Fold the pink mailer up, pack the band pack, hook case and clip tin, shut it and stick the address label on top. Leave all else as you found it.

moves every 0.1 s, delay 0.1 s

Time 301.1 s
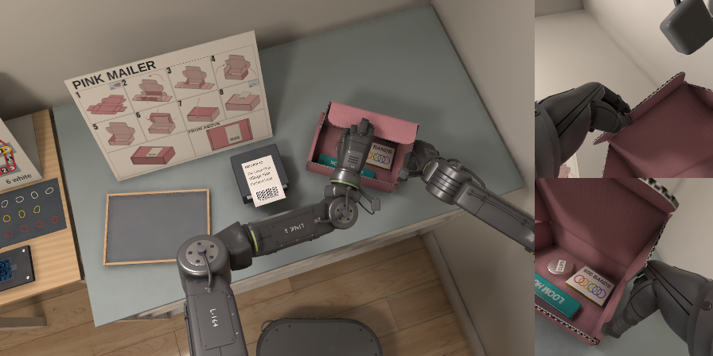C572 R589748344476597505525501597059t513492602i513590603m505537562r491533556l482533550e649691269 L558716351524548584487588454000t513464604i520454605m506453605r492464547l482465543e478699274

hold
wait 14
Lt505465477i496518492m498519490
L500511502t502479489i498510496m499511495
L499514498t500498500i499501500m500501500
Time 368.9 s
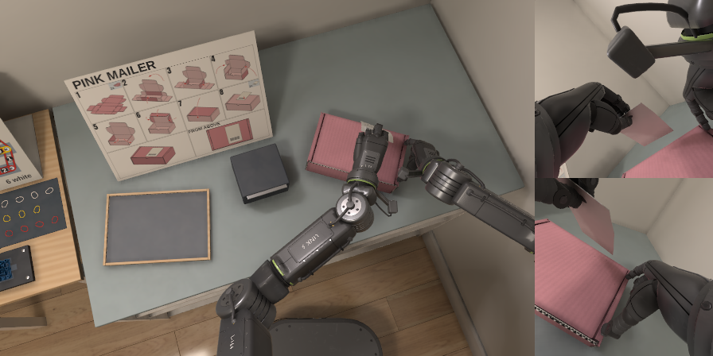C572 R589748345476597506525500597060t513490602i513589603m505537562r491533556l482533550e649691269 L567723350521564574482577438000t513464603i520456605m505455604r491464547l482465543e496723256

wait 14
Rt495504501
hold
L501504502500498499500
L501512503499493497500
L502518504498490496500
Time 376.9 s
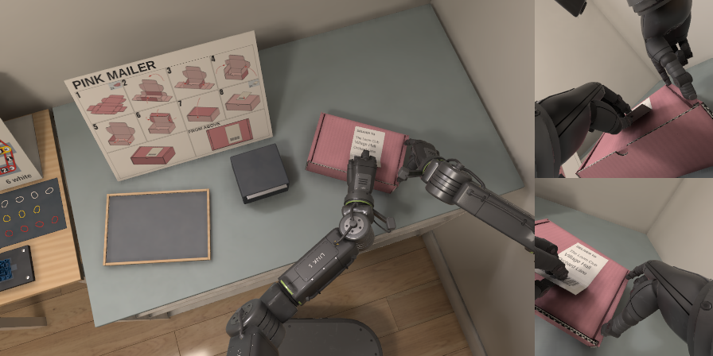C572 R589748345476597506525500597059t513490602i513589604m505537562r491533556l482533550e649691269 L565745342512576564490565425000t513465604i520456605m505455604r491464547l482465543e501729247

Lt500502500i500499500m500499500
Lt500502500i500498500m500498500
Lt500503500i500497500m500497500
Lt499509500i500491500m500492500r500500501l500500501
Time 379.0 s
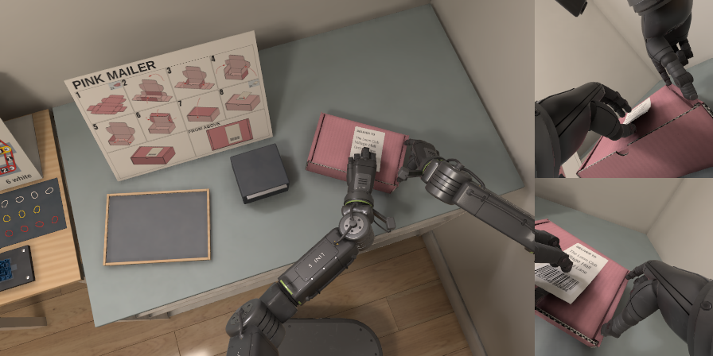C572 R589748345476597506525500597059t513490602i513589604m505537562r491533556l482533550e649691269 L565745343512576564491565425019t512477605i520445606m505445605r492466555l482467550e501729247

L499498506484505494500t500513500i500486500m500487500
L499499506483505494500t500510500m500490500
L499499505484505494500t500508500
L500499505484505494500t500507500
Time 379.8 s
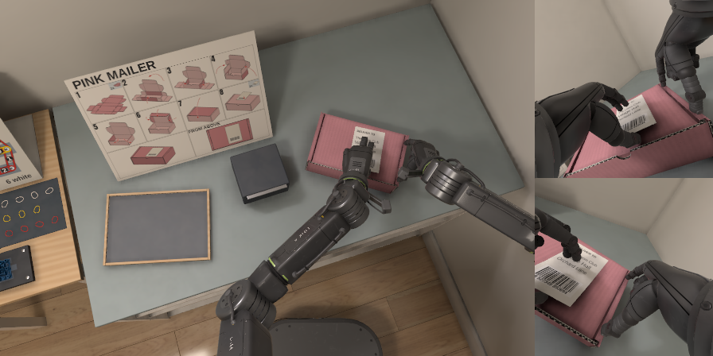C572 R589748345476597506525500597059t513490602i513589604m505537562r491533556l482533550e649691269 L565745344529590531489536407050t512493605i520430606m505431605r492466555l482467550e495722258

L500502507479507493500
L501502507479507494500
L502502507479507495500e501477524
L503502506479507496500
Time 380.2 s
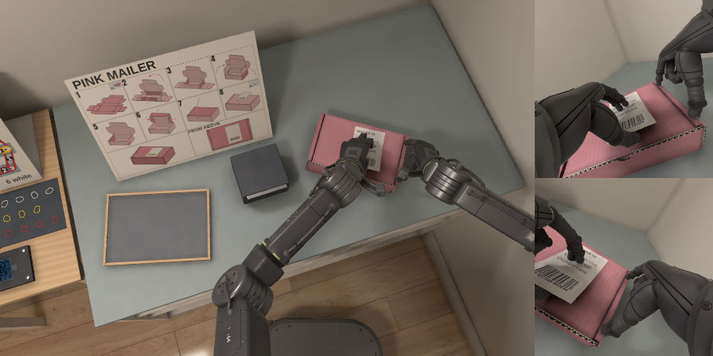C572 R589748345476597506525500597060t513490602i513589604m505537562r491533556l482533550e649691269 L565746346538592507483514402048t513491605i520430606m505431605r492466555l482467550e495715266

L502503504480507497500
L502503503482507499500
L502502502485505500500
Rt497504500 L501502501489504501500
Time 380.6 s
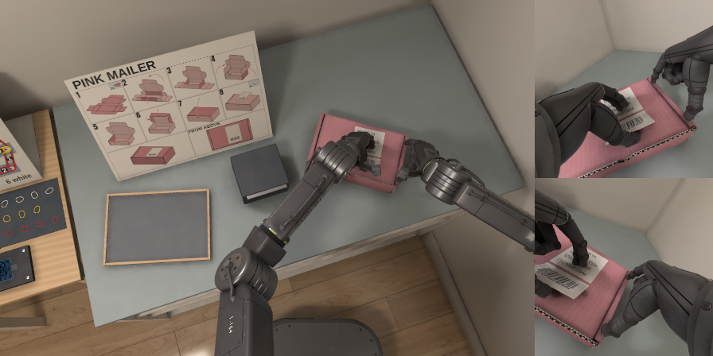C572 R589748345476597506525500597060t513490602i513589604m505537562r491533556l482533550e649691269 L566746346541590483476493403048t513491605i520430606m505431605r492466555l482467550e498708272

L501503500493502501500
L501503500496501500500
hold
hold
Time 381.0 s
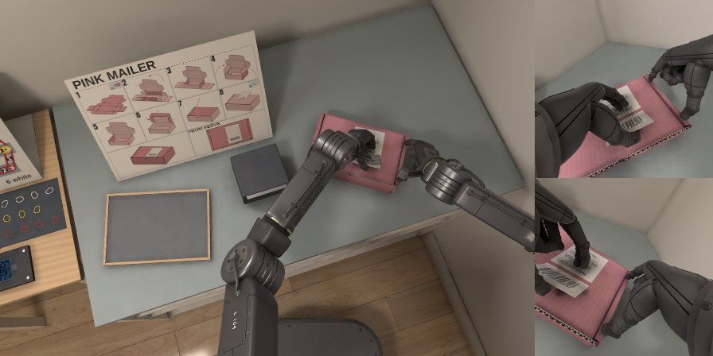C572 R589748345476597506525500597059t513491602i513589604m505537562r491533556l482533550e649691269 L566746346540588475473485405048t513491605i520430606m506431605r492466555l482467550e500706274

hold
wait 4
Lm499499502
Lm499498502
L500504499
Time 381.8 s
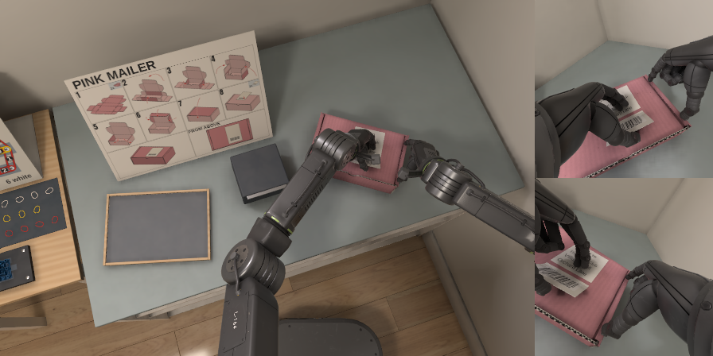C572 R589748345476597506525500597059t513491602i513589604m505537562r491533556l482533550e649691269 L566746346540588475473485405047t513491605i520430606m505431605r492466555l482467550e500706274

L499504494
L497505488
L495506482
L494506479
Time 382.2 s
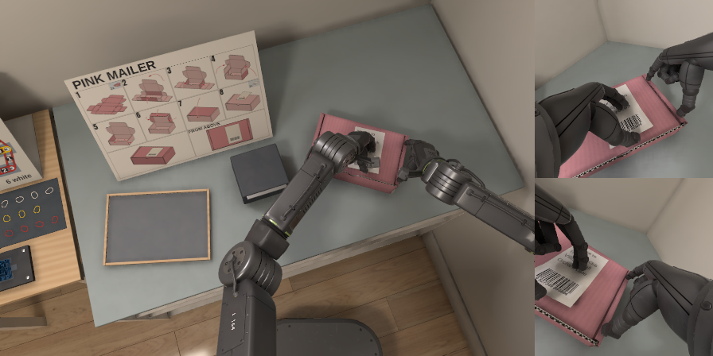C572 R589748345476597506525500597059t513491602i513589604m505537562r491533556l482533550e649691269 L566746343540588475473486405049t513491605i520430606m506428606r492466555l482467550e497708272

L493506478
L493506479m499503500
L494506482
L496506486m498505500
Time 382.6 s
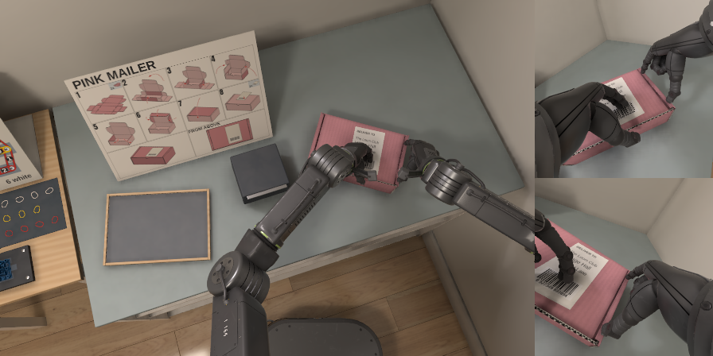C572 R589748345476597506525500597059t513491602i513589604m505537562r491533556l482533550e649691269 L564746336541588476473486405049t513491605i520430606m506428605r492466555l482467550e491712268

L498505493
L500504500m498504500
L503504509
L505504517499500501500
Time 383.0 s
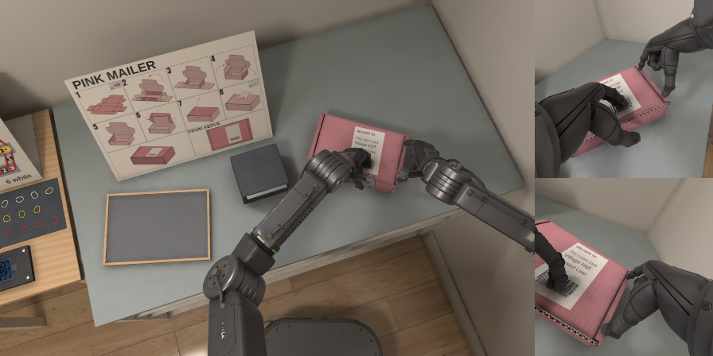C572 R589748345476597506525500597059t513491602i513589604m505537562r491533556l482533550e649691269 L564747335540588475473485405047t513491605i520430606m505432605r492466555l482467550e491713267

L507503524
L508502529m499496502
L509501532m499493502
L510501532m500491502
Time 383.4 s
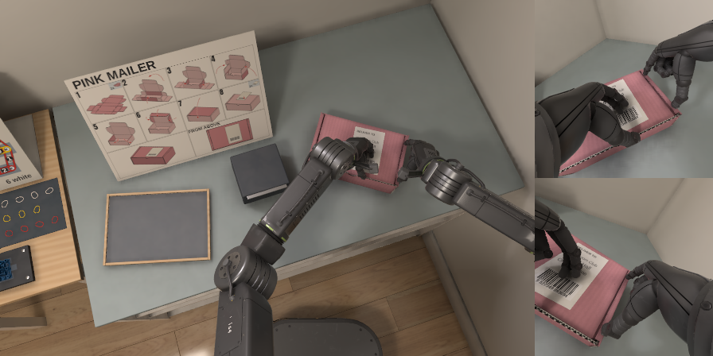C572 R589748345476597506525500597059t513491602i513589604m505537562r491533556l482533550e649691269 L566747344540588474473484405044t513491605i520430606m504438604r492466555l482467550e498707273

L510502531m500489502
L510502530m500488502
L508503526m500488502e529469515
L506503521m500487502e526470513
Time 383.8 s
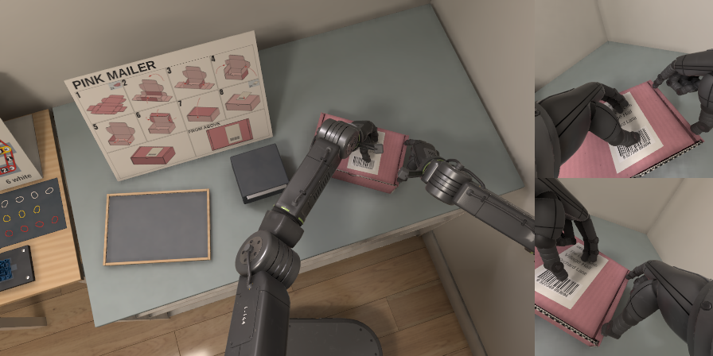C572 R589748345476597506525500597059t513491602i513589604m505537562r491533556l482533550e649691269 L569746354540588474472484405045t513491605i520430606m505435604r492466555l482467550e509698279

L503503514m500487503
L501503508m500486503
hold
Lm500487502
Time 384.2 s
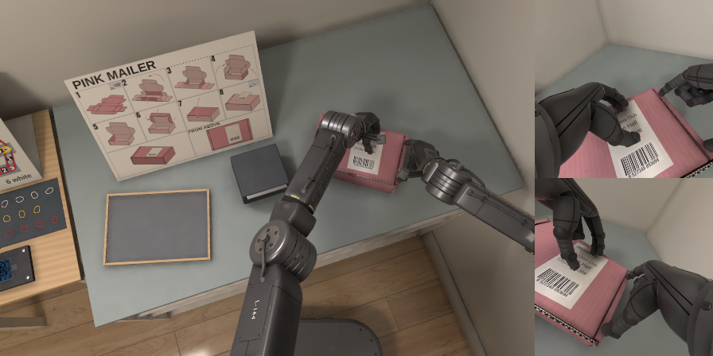C572 R589748345476597506525500597059t513491602i513589604m505537562r491533556l482533550e649691269 L570746357540588474473485405047t513491605i520430606m506433605r492466555l482467550e513692281

Lm499487502
Lm499486501
hold
hold
Lm499487501
hold
hold
hold
Lm498489501
Rt496503501
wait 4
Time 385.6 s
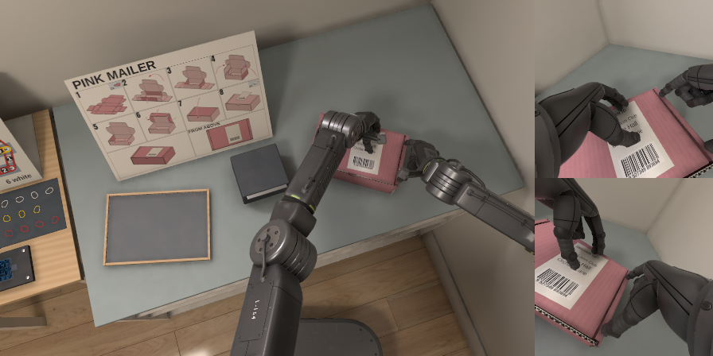C572 R589748345476597506525501597059t513491603i513589604m505537562r491533556l482533550e649691269 L570746357540588475473485405048t513491605i520430606m505430605r492466555l482467550e513692281

Lm498489502
hold
hold
Lm498490502
hold
hold
hold
Lm499490501
hold
hold
hold
hold
hold
hold
hold
Rt497503500
Lm498491501
hold
hold
hold
hold
hold
hold
hold
hold
hold
hold
hold
hold
Lm499492502
hold
hold
hold
hold
hold
hold
hold
hold
hold
Lm498492501
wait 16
Lm499493502
hold
hold
Lm499493501
hold
hold
hold
hold
hold
hold
hold
hold
Lm498493502
hold
hold
Ri498486503
Lm498493501
hold
hold
R500507498 L498495499t500503500i500497500m498489501
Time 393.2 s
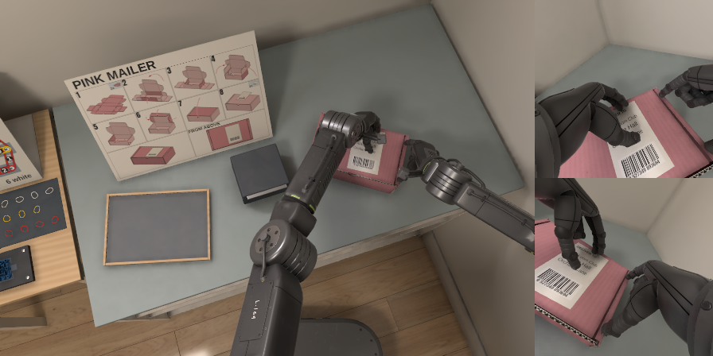C572 R589748345476597506525500597059t513491602i513589604m505537562r491533556l482533550e649691269 L570746357540588475473485405048t513491605i520430606m505430605r492466555l482467550e513692281

R500500498 L496484496t500509500i500491499m498483500e477504502
R500489497i499486503 L487472491501500501500t500514500i500486499m498476498e458508501
R501478494499500500500 L476464484504501503500t500517499i500484499m501484498
R502469488500500500500t501498501 L462465478507502504500m502494499
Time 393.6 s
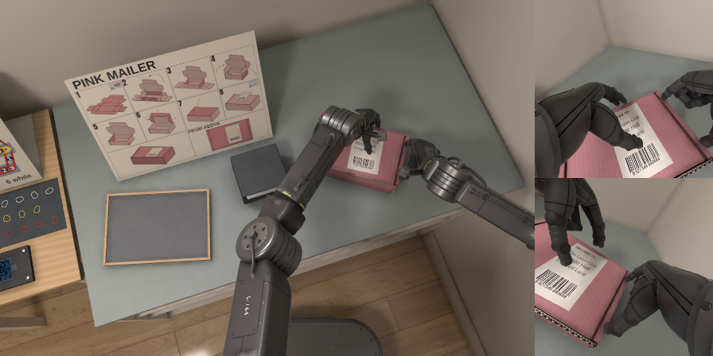C572 R590746345476597504525502597051t510494603i511577606m505537562r491533556l482533550e650690269 L567739356538589476473486405079t512504605i520416605m503408605r492466555l482467550e501695281

R505467482502500499500t502496501i501506499 L452470476508502505500i500494499m502502501
R508471477502499499500i501512498 L446477476509502506500m501504501
R510476475503499499500i501512498 L445481478509502506500
R511479473503499499500i501507498 L445483479509503506500
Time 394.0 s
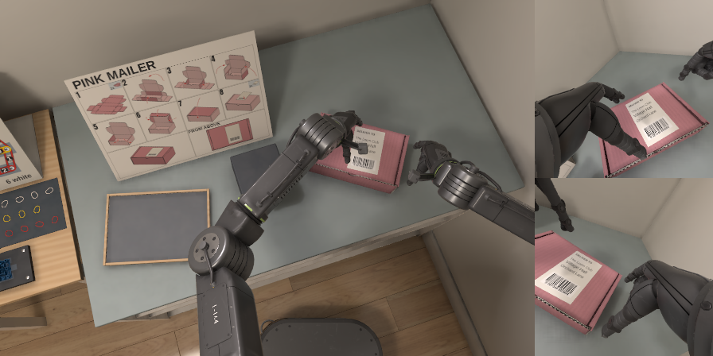C572 R592735338477597507524498597059t512490603i512586605m505537562r491533556l482533550e657686265 L550729349532594486472495404080t512510603i520411604m505410605r492466555l482467550e480698276

R512481472503499499500 L445484480509503506500
R512481470503499499500 L444483479510503506500
R512482471503499499500 L446483479510502507500e451491476
R510484474503499499500 L453485482508502506500
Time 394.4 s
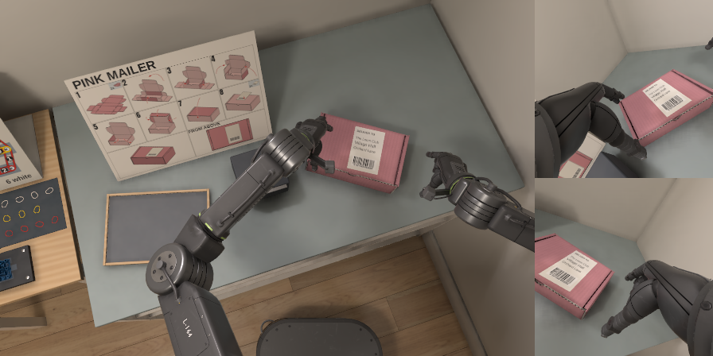C572 R597729329478597511523494597059t512490603i513586605m505537562r491533556l482533550e664683258 L531724342524597496470504405080t512510603i520411604m505410605r492466555l482467550e462697267

R508487479 L462488485506502505500
R506491486502499500500 L473492490504501503500
R504494491 L482495493503501502500
R502497495 L490497496
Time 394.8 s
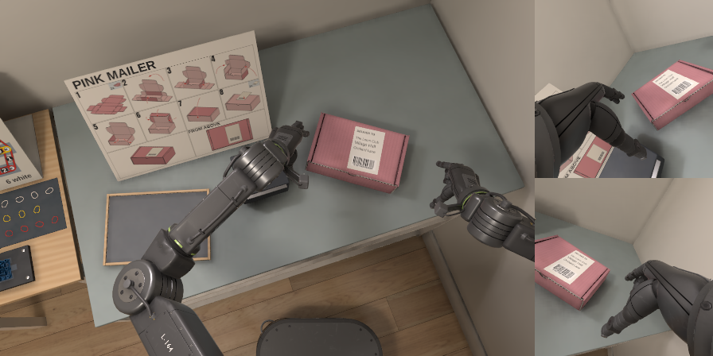C572 R599725323478597514522491597059t512490603i513586605m505537562r491533556l482533550e668680254 L520720338520598502468508406080t512510603i520411604m505410605r492466555l482467550e453695261

Re501497500
R500500498
hold
hold
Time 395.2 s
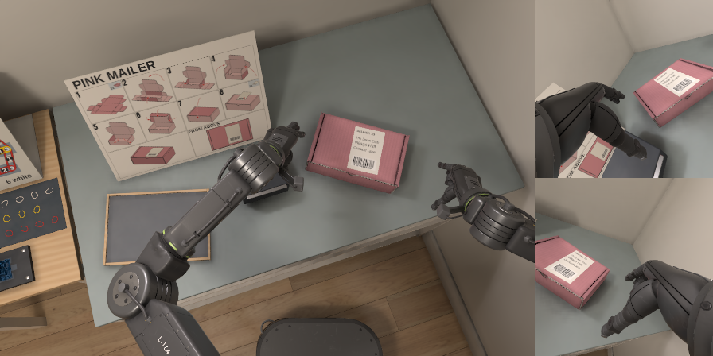C572 R599725323478597514522491597059t512490603i513586605m505537562r491533556l482533550e669680253 L519720338519598502468508406080t512510603i520411604m505410605r492466555l482467550e452694261

hold
hold
L500499498
L500499497
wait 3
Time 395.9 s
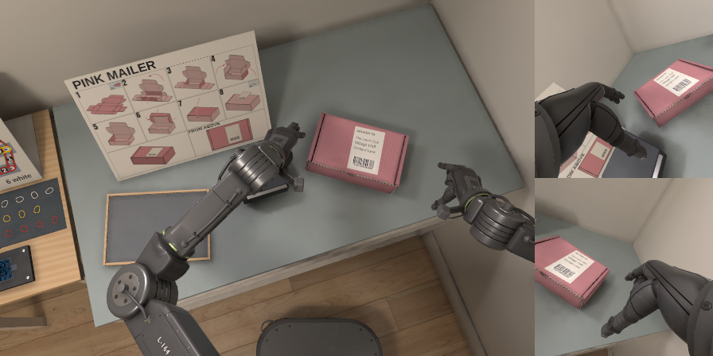C572 R599725323478597514522491597059t512490603i513586605m505537562r491533556l482533550e669680253 L519720337519598502468509406080t512510603i520411604m505410605r492466555l482467550e452694261

hold
hold
hold
hold
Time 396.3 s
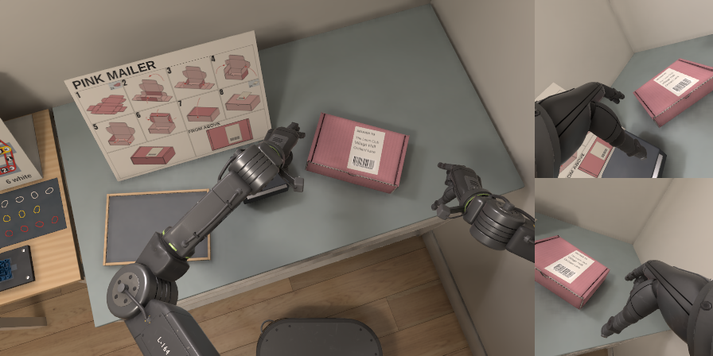C572 R599725323478597514522491597059t512490603i513586605m505537562r491533556l482533550e669680253 L519720337519598502468508406080t512510603i520411604m505410605r492466555l482467550e452694261

hold
hold
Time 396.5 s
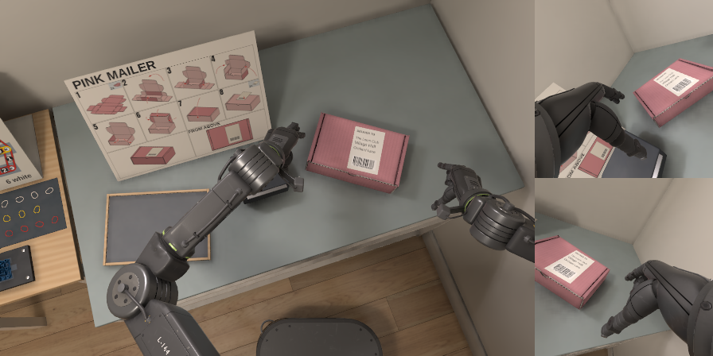C572 R599725323478597514522491597059t512490603i513586605m505537562r491533556l482533550e669680253 L519720337519598502468508406080t512510603i520411604m505410605r492466555l482467550e452694261

hold
hold
hold
hold
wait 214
done
